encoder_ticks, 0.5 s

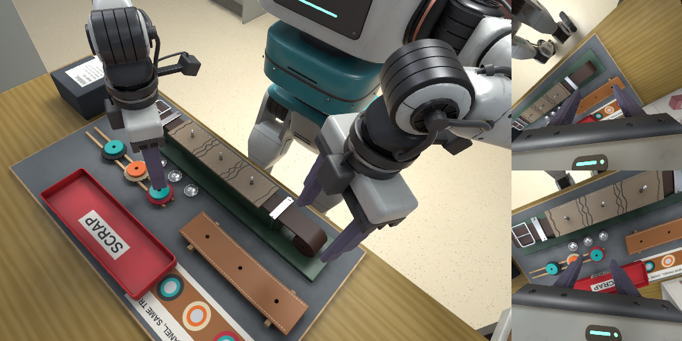R joints 101 16 -97 77 -79 89 -91, 514 -54 106, 0 0 -100, 48 88 0, 65. L joints 101 56 -82 105 102 -97 20, 450 246 174, 6 -11 -99, 52 85 -6, 78. Torso joints 351. Base. Camera 703 304 602, -50 -35 -79, -65 76 7
3192,2225,946,2923,1145,3056,1016,65,3195,2685,1110,3247,3203,944,2277,78,351,0,0,2048

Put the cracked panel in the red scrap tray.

3240,2244,932,3001,1185,3051,1320,78,3165,2682,1107,3310,3214,1030,2105,78,350,0,0,2048
